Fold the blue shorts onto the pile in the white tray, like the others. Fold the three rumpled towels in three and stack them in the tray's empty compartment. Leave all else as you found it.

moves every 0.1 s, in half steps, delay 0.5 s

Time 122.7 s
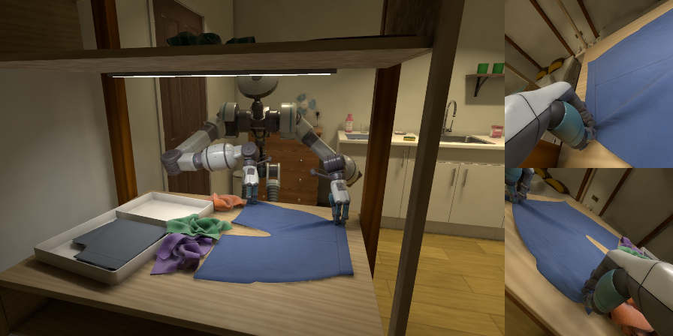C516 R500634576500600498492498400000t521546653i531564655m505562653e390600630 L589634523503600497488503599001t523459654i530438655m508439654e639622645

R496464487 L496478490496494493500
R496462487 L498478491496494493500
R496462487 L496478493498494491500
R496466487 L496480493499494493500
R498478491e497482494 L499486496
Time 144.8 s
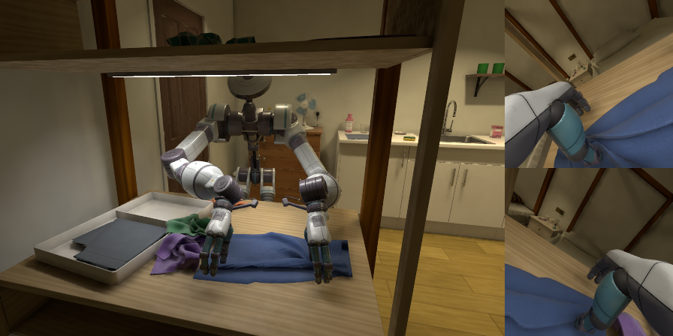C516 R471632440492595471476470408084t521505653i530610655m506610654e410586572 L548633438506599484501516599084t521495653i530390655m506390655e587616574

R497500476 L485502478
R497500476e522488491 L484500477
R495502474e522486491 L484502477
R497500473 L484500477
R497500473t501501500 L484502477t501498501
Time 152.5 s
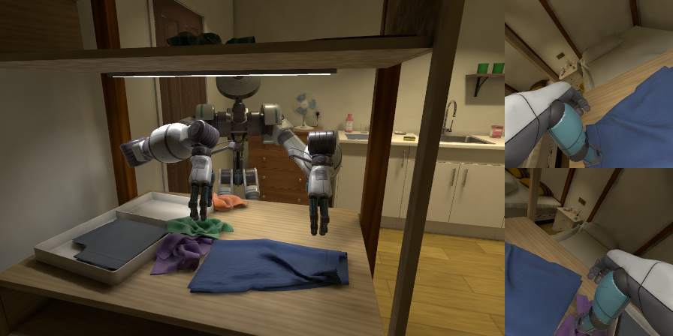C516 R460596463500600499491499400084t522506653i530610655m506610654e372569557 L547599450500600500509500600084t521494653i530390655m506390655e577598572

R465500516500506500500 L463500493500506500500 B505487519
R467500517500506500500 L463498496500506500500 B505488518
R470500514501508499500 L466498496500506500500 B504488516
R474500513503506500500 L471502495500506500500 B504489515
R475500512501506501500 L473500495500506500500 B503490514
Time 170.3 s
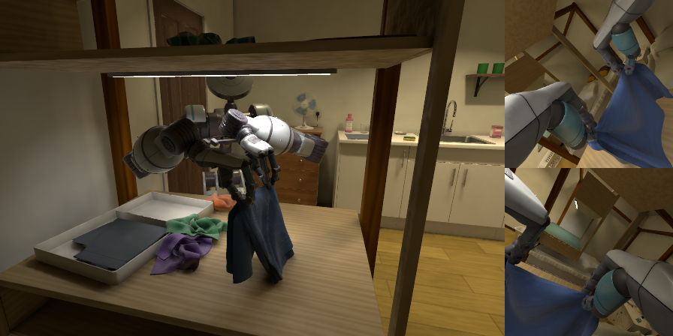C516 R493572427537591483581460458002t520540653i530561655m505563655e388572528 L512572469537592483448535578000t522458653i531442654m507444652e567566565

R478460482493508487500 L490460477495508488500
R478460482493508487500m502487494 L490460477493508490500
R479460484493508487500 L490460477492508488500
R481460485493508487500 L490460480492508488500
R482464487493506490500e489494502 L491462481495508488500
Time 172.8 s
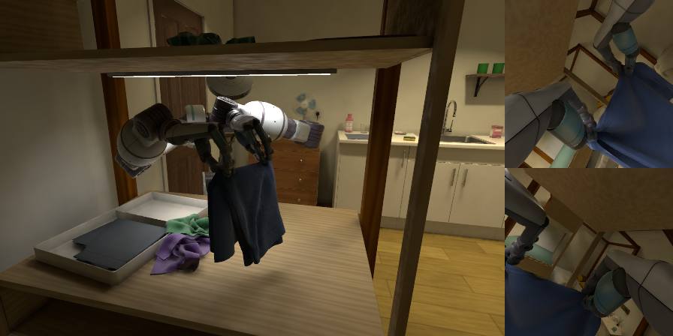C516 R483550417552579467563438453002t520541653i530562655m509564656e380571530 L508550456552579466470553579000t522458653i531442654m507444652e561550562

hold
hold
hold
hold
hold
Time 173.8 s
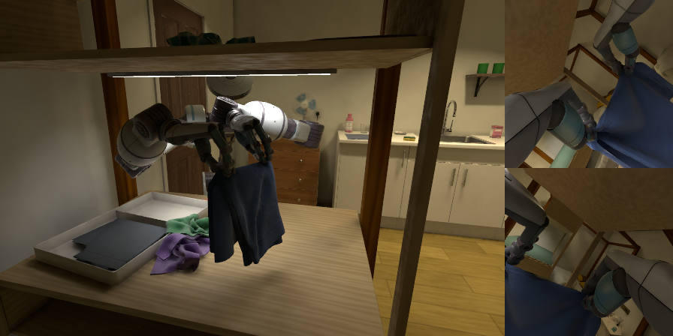C516 R483550417552579467563438453002t520541653i530562655m509564656e380571530 L508550456552579466470553579000t522458653i531442654m507444652e561550562

hold
hold
hold
hold
hold
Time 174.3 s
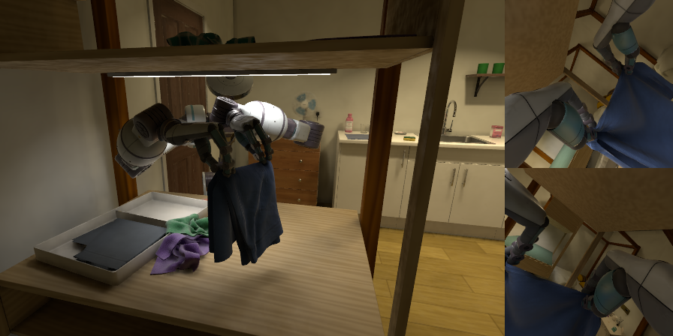C516 R483550417552579467563438453002t520541653i530562655m509564656e380571530 L508550456552579466470553579000t522458653i531442654m507444652e561550562

hold
hold
hold
hold
hold
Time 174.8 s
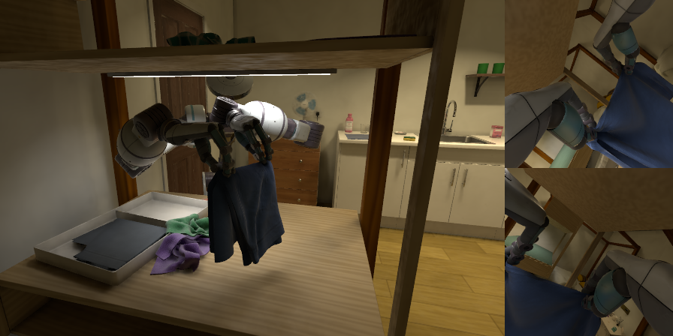C516 R483550417552579467563438453002t520541653i530562655m509564656e380571530 L508550456552579466470553579000t522458653i531442654m507444652e561550562

hold
hold
hold
hold
hold
hold
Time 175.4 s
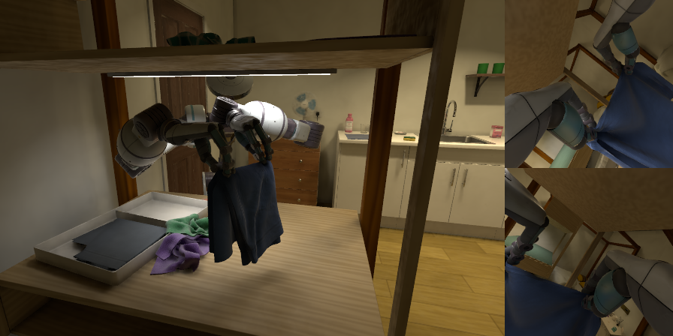C516 R483550417552579467563438453002t520541653i530562655m509564656e380571530 L508550456552579466470553579000t522458653i531442654m507444652e561550562

hold
B500503497
B501506494
B501509490
B501512487
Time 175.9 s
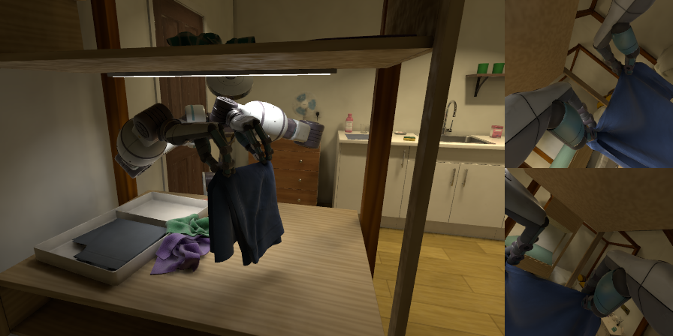C516 R483550417552579467563438453002t520541653i530562655m509564656e380571530 L508550456552579466470553579000t522458653i531442654m507444652e561550562

B501515484
B502518480
B502521477
B503523474
B503526472
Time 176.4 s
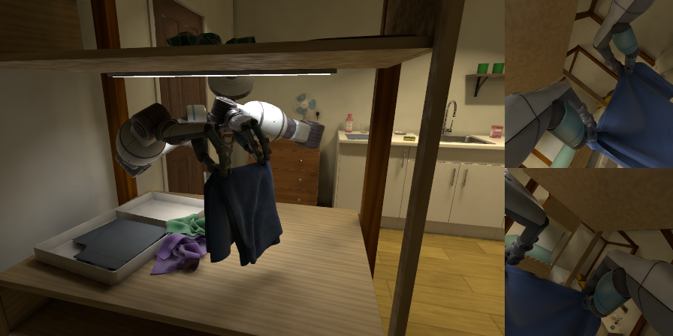C516 R480550417551579466562438452002t520541653i530562655m509564656e380571532 L506550455551579465472553580000t522458653i531442654m507444652e561550561

B504528469
B504531466
B504533464
B504534462
B504536460
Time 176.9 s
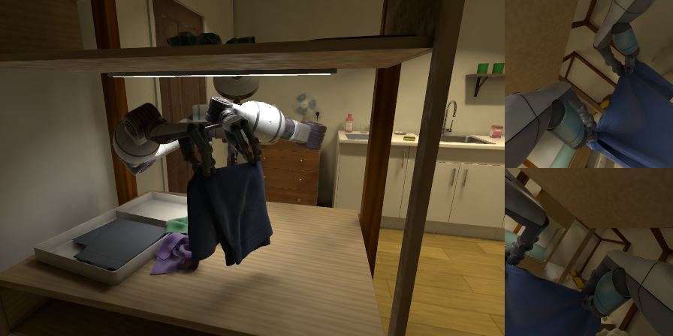C516 R469550418549579462558438447002t520541653i530562655m509564656e379571540 L498550454548579461478553582000t522458653i531442654m507444652e562550555

B505537459
B505539458
B505540457
B505540455
Rt506535486 B505540455
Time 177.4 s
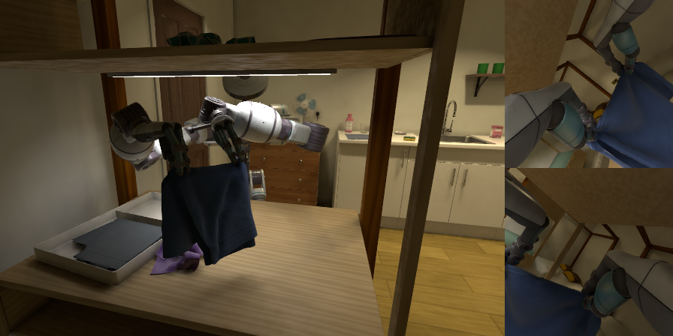C516 R450550421543579455550438440002t519541653i530561655m509564656e379571556 L484550453542579455490553584000t522458653i531442653m507444652e562550543

B505541455
B506541455
B506541455
B505540456
B505539457
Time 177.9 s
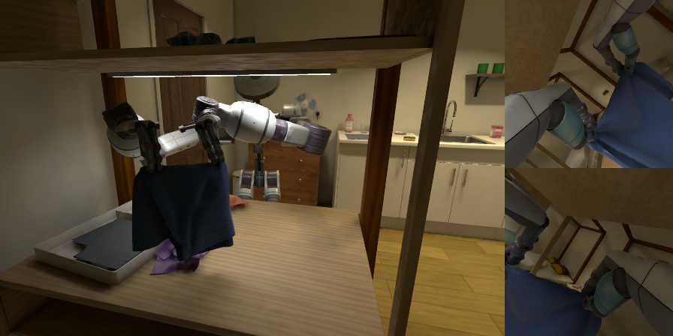C516 R433550428536579449541438433002t519541653i530561654m509564656e381571569 L471550454535579449502553585000t522458653i531442653m507444652e560550533

B505538458
B505537459
B504536461
B504534463
B504532465
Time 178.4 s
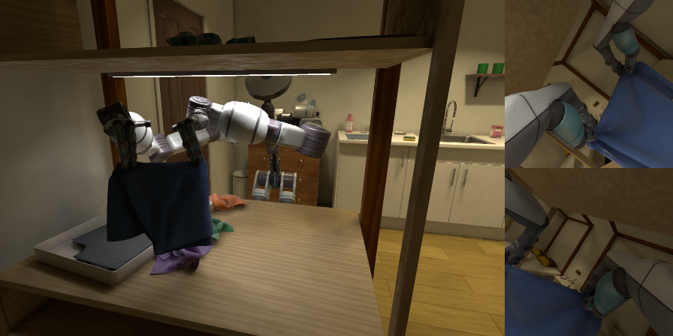C516 R414550437527579444530438427001t519541653i530561654m509565656e385571586 L455550457527579444516553583000t522458653i531442653m507444652e557550521

Rm498485492 B504530467
B503527469
B503525472
B502522475
B502520478
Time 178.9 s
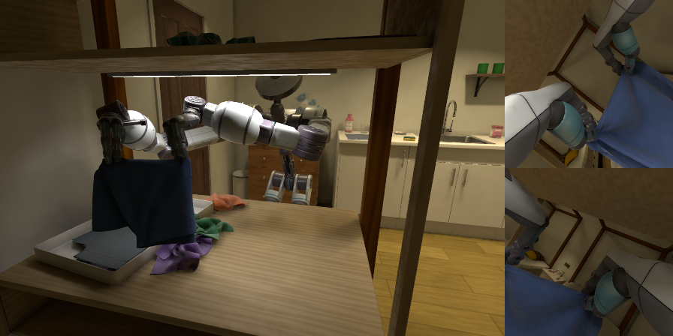C516 R397550450518579441518438424001t518541653i530561654m509565656e393571602 L441550463518579441529553579000t522458653i531442653m507444652e551550509

B502517482
B502514485
B501511488
B501508491
B500505495
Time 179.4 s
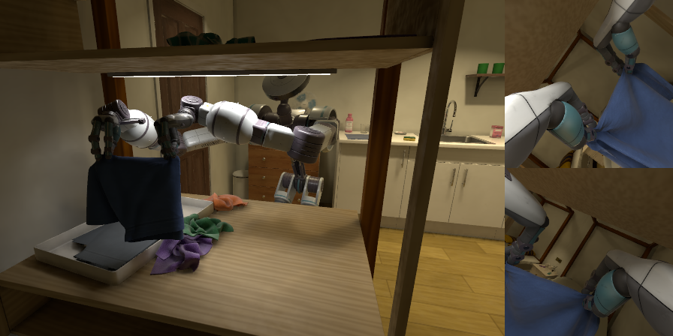C516 R387550459512579439510438422000t518541653i530561654m503562655e398571611 L433550468512579439536553576000t522458653i531442653m507444652e546550503

hold
hold
hold
hold
hold
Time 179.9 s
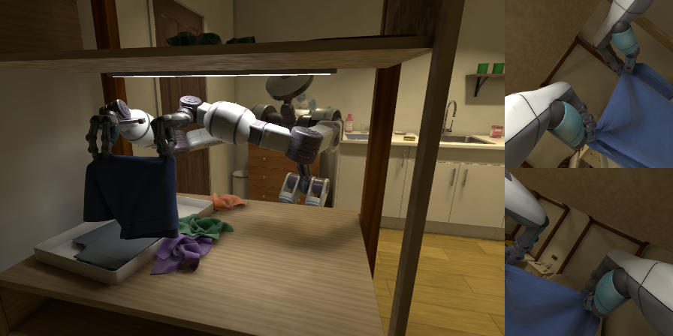C516 R384550463510579439507438422000t518541653i530561654m503562655e401571614 L430550470509579439539553575000t522458653i531442653m507444652e545550500

hold
hold
hold
hold
hold
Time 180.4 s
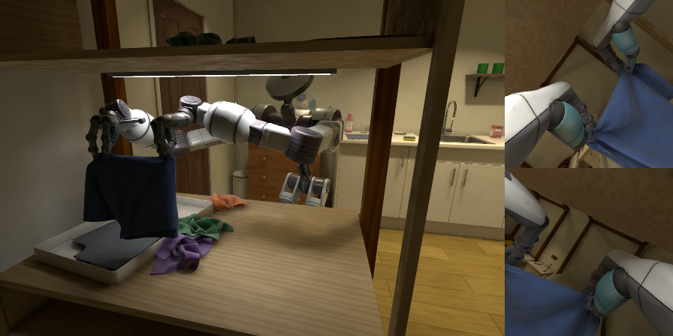C516 R384550463510579439507438422000t518541653i530561654m503562655e401571615 L430550470509579439540553575000t522458653i531442653m507444652e545550500

hold
hold
hold
hold
hold
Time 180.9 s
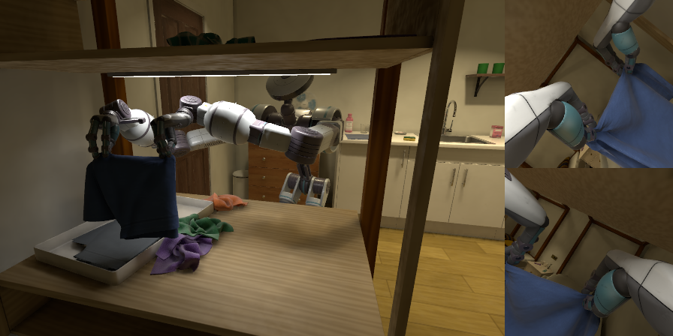C516 R384550463510579439507438422000t518541653i530561654m503562655e401571615 L430550470509579439539553575000t522458653i531442653m507444652e545550500

R479500495500506500500 L478500485500506500500
R459500488500514500500 L456500467500512500500
R447498484499516499500 L445500458500516500500
R447500484497516500500 L444500459499518501500e487496507
R450500484499516501500 L445500461499518501500e490494507
R451500485499518501500 L446498460499518501500
R451496485499518501500 L446498460497518503500
R450498484499518501500 L446500460497518503500
R450498484499518501500 L446500460499518501500
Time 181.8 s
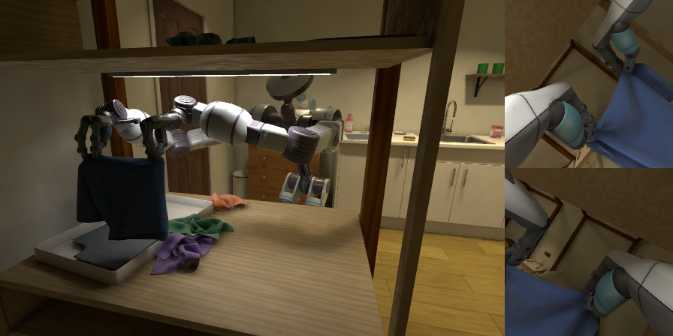C516 R374550460504578438499438422000t518541653i530561654m503562655e402569612 L419550462504579438547553571000t521458653i531442653m507444652e541550502

R448500485499518501500 L445498458499518501500e474492516
R448498485499516501500 L445498461497518503500e470490517
R448496485499516501500 L445498461497518503500e469490520
R451500485500518500500 L445500461499518501500
R451500482500518500500 L446498460499518501500
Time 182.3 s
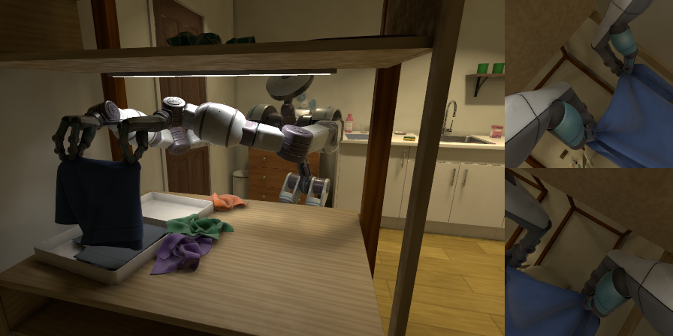C516 R362550456495578437489437423000t518541653i530561654m503562655e403566609 L406550453496578438555554564000t521458653i531442653m507444652e537550505

R450498484499518501500 L445498461497516503500e456476535
R451498485499516501500 L446500462497516503500e453460541
R455498487499514501500 L452498465499516501500e450458549
R462496489499514501500 L460494471499514501500
R469498490499512501500 L466494475499512501500
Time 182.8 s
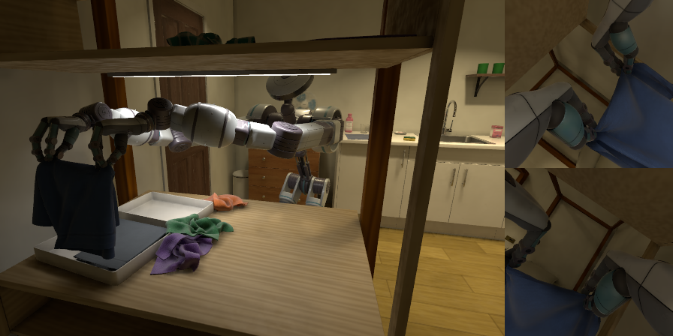C516 R347550452485577438476437426000t518541653i530561654m503562655e407560601 L390550441486578439565554553000t521458653i531442653m507444652e526547512

R480512494499508501500 L478514485
R489532500 L487530495
R496544501501504501500 L496542498499502501500
R501546501 L500546500
R503544503 L504546502499500501500
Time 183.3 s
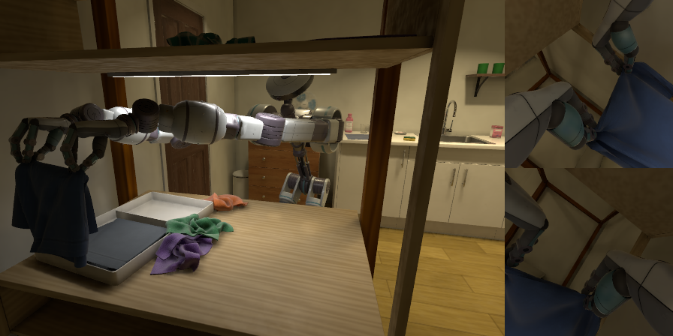C516 R335550448478577440468436430000t517541653i530561654m503562655e413554593 L378550432478577440571555545000t521458653i531442653m507444652e510539527

R503544506 L504542504
R504536513e483526523 L505536514
R508530520e477528534 L508528520
R510524526e474526540 L510524526501500499500
R512522527501498499500e478526542 L512520527
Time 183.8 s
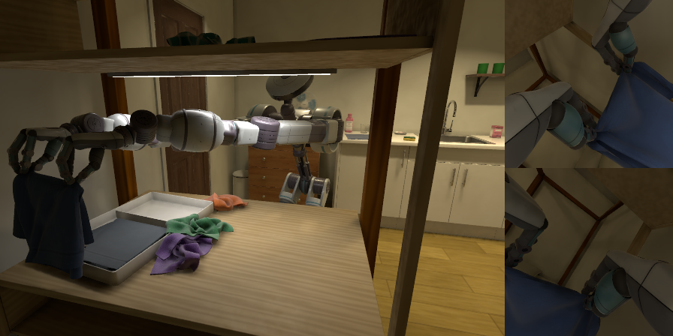C516 R334561449476577441467436431000t517541653i530561654m503562655e412560594 L377561431477577440571555543000t521458653i531442653m507444652e511545526

R510520529 L513518526503500500500
R510522529501500499500 L512524527
R510520529501500499500 L510520526e526508478
R510520529 L510520529503500497500
R512520527501500499500 L512518527
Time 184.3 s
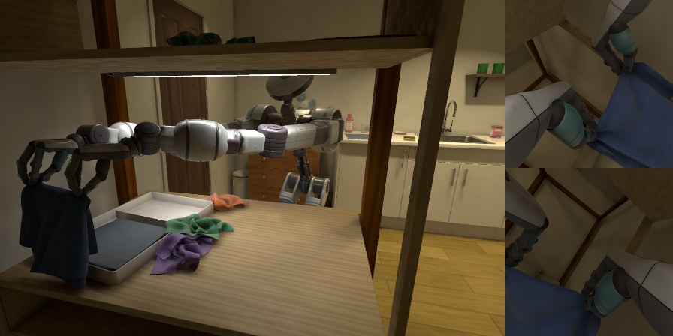C516 R336569454476577441467436431000t517541653i530561654m503562655e407567603 L379568437477577440571555544000t521458653i531442653m507444652e519550518

R512520527 L510520529
R512520527503500500500 L512520527501500499500
R511520530 L512520527
R511518530503498497500 L511518530503502500500
R510516532 L513518529
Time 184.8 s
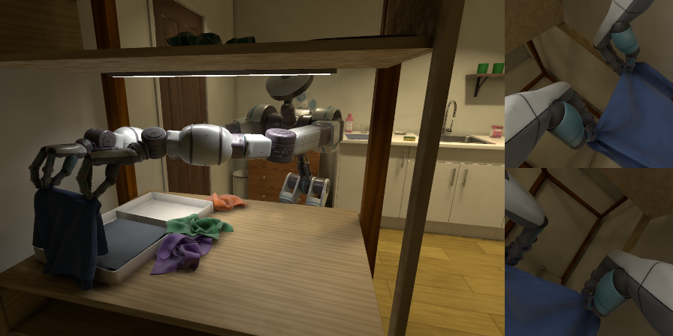C516 R338574460476578442466437430000t517541653i530561654m503562655e403573611 L381574443477578442571554545000t521458653i531442653m507444652e525553513

R513514532 L514514530501500499500
R513516532 L513514532e513504491
R511516530501500499500 L511514530503500497500e512504492
R511516530 L511516530e512504492
R514516530501500499500 L513518532e516506491
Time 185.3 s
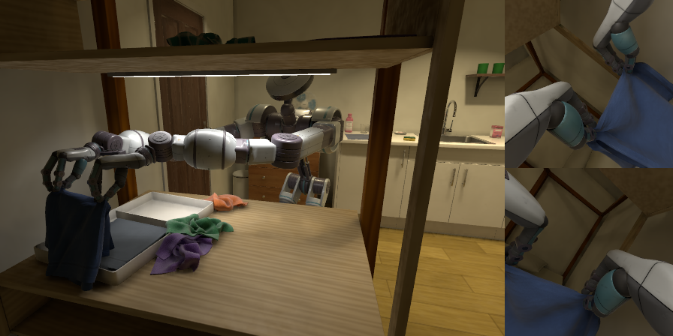C516 R341579468477579443466439429000t517541653i530561654m503562655e400578621 L384579451477579443571554545000t521458653i531442653m507444652e530557509

R511516530 L513516532
R511516530503500500500 L511516530501500499500
R511516530 L511514530
R511514533501500499500 L511514530503500500500
R511516530 L511514530
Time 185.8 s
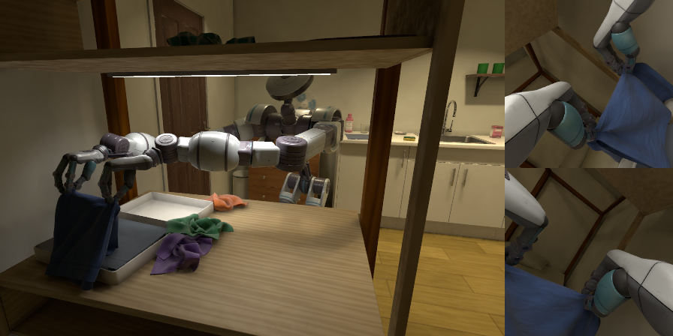C516 R345584477478580444465440428000t517541653i530561654m503562655e398583632 L388584460478580444572552545000t521458653i531442653m507444652e535560506

R508510520501500499500 L509510519
Re495492510 L504504507501500499500
hold
hold
hold
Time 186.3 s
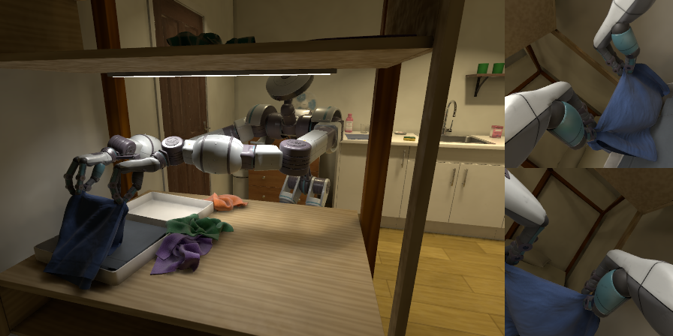C516 R348588484478580445465441427000t517541653i530561654m503562655e396586639 L391588467478580445572552546000t521458653i531442653m507444652e538563505

hold
hold
hold
hold
R505508512 L505508512
R509518522501500499500 L509518522501500499500
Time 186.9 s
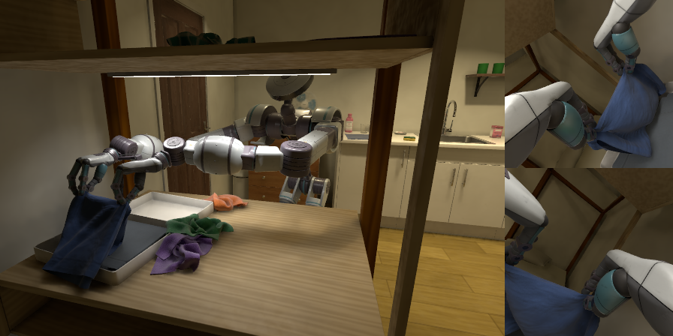C516 R349589485478581445465441427000t517541653i530561654m503562655e396586642 L391589468478581445572551547000t521458653i531442653m507444652e538564504

R510524529 L512524527e510508496
R512522527501498499500 L510520529
R510522529 L512522527501500499500
R510522526503500500500 L512524527
R510522526 L510524526
R510524526503500497500 L510524526503498497500
R509524527 L512522527
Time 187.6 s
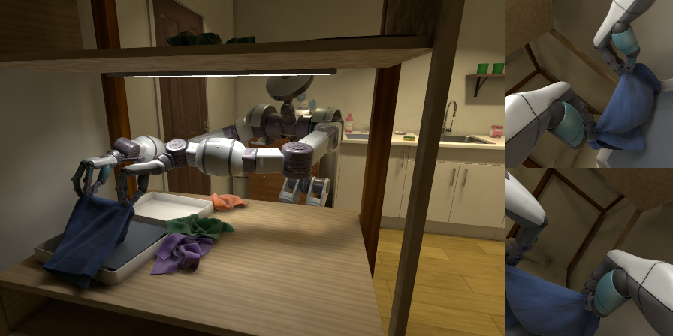C516 R351593490479581446465442426000t517541653i530561654m503562655e395588648 L394593473478581446573550547000t521458653i531442653m507444652e540566504

R512522527 L510520529501500499500e504508499
R512522527503500500500 L512524527501500499500e509508498
R512522527 L512524525e507510499
R510524526 L512524525501500499500e506514500
R510524526501500499500 L510522526e506514500
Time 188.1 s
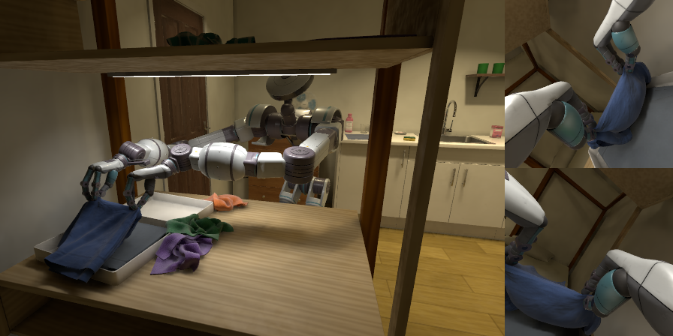C516 R353599497479583447465444425000t517541653i530561654m503562655e395590656 L396599480480583447573549548000t521458653i531442653m507444652e542570504

R510524526503500497500 L510522529504500499500e503512500
R510522526 L510522529
R509522527504500499500 L510524526
R510522526 L510524526501500499500
R510524526 L512522527503500497500
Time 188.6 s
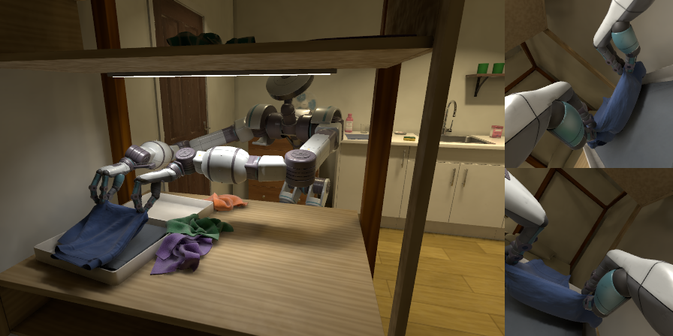C516 R356605504479583448465444425000t517541653i530561654m503562655e395591662 L399605486480583448573548549000t521458653i531442653m507444652e543572503

R512526527503500497500 L510522526
R510522529 L509522527501500499500e501508501
R510522526504500499500 L510524529504500499500
R510524526 L512524527
R510524526503500497500 L510524526
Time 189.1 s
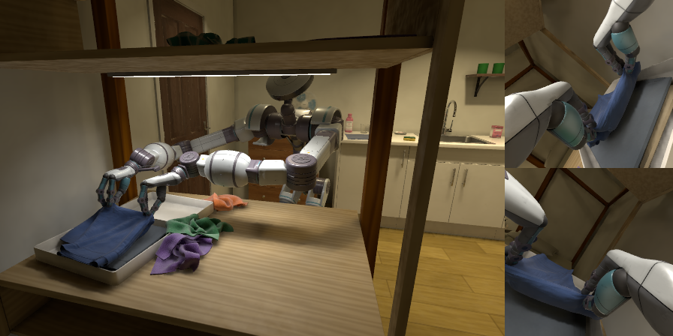C516 R359612511480585450464447423000t517541653i530561654m503562655e396593671 L402612494481585450574546550000t521458653i531442653m507444652e544577504

R510524526 L510524526501500499500
R509520524503498500500 L509520524503500497500
R505514517503500500500 L506514516
R503504506501500499500 L503504506
hold
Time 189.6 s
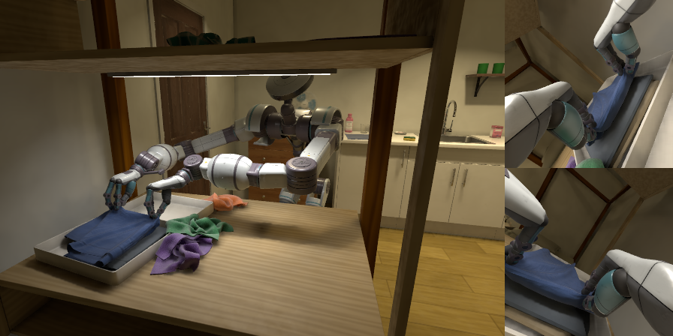C516 R361617518481586453463449422000t517541653i530561654m503562655e396593676 L405618501482586452574544551000t521458653i531442653m507444652e545580504

hold
hold
hold
hold
hold
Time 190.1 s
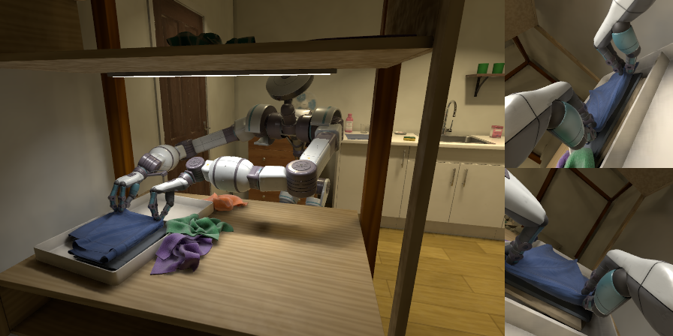C516 R363621522482587454463450421000t517541653i530561654m503562655e397593681 L406621505483587453574543552000t521458653i531442653m507444652e545583505

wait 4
R500508500 L500508500501500501500
R499516499503500500500 L500516497504502502500e504502499
R499520496504500499500 L499520496506502500500
R497516494504502499500 L497516494
hold
R500506500 L499506499501500499500
hold
hold
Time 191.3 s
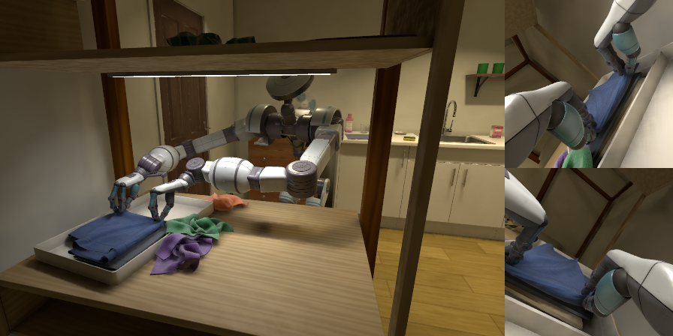C516 R363623522482587455463451421000t517541653i530561654m503562655e397593680 L406623504482587455574542552000t521458653i531442653m507444652e546583505

hold
R499502499
hold
hold
Ri498479490 Lt504469488i498518491
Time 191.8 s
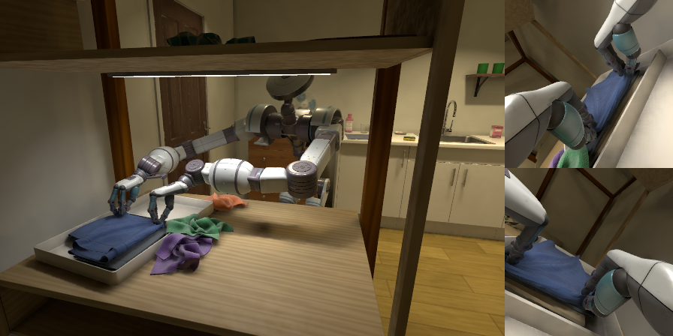C516 R363625521482588456462453420000t517541653i530561654m503562655e397594680 L406625504482588456575541552000t521458653i531442653m507444652e546584505

Rt506525492i499489495m503495496 Lt503478492i498507496m499498499
Rt505506497i500508500m501510499 Lt501495498i500490501m499483502
Rt504493500i499519501m502519499 Lt501509501i500479502m499477503
Rt503489501i499522500 Lt501513502i501478501m500481502
Rt502486501i499518499m501514500 Lt501515502i500482500m500482501
Rt501491501i500507500m500506501 Lt500506500i500493499m500486500
Rt500497500m500502500 Lt500501500m500489500
Rt500502500i500498500 Li500501500m500498500
Lt500499500m500505500
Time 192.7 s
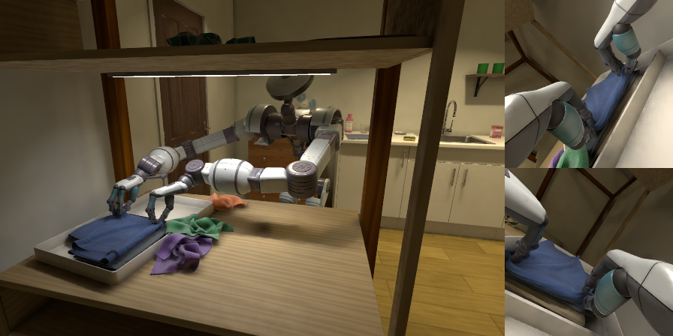C516 R363625521482588456462453420007t520543652i530569655m505572654e397594679 L406625504482588456575541552005t521456652i530432655m506430653e546584505

Rt500502500
Lm500504500
hold
hold
hold
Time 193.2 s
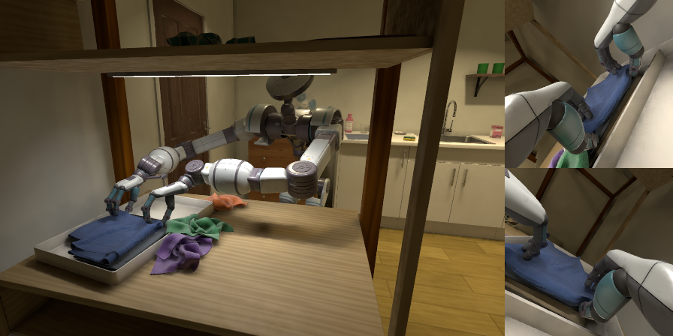C516 R363625521482588456462453420033t522531653i530584655m506584654e397594679 L406625504482588456575541552035t521469653i530416654m506411654e546584505

hold
hold
hold
hold
hold
R499502499
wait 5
R501486501501500499500 L500488500
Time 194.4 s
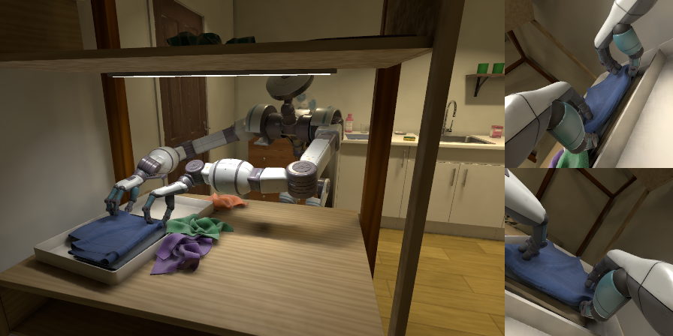C516 R363625521482588456462453420032t522532653i529583654m506584654e397594679 L406625504482588456575541552032t522468653i530416654m506416654e546584505

R504474504 L503474503503500500500
R504464507503498500500 L503466506
R504466507504498499500 L503466506503500497500
R501466507e491474502 L503468506503500497500e496478496
R504470507503500497500 L504468504504498499500e497476494
R504464510506500497500 L510466505507496499500
R507460513510500496500 L515460505511494498500
R509456519514500495500 L527458505517490495500
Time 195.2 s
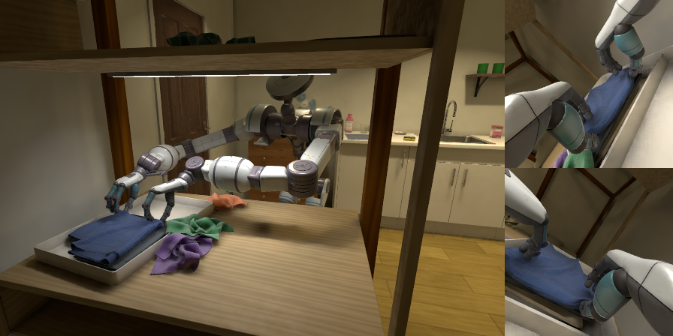C516 R363621522483589457463454420032t522532653i529583654m506584654e397592680 L406621504482589457575540553032t522468653i530416654m506416654e546583504

R510458523516500494500 L531458504520486495500
R510456523516500494500 L534456504521486494500e505478493
R510456523517500492500 L534456504521486494500e505476493
R509456524519500494500 L532454503521486494500e505476493
R509456524519500494500 L534456504521486494500
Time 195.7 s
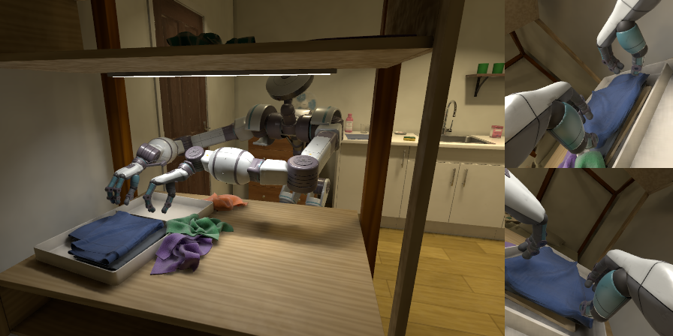C516 R365611525485592463461460417032t522532653i529583654m506584654e394584680 L409611506485592463574535558031t522468653i530416654m506416654e546577503

R510456523517500492500 L534456504521486494500
R510456523517500492500 L534456504523484495500
R509456524519498494500 L532458503524484494500
R509460522516500494500 L530460503521486494500
R505474512510500496500 L520474501512492495500
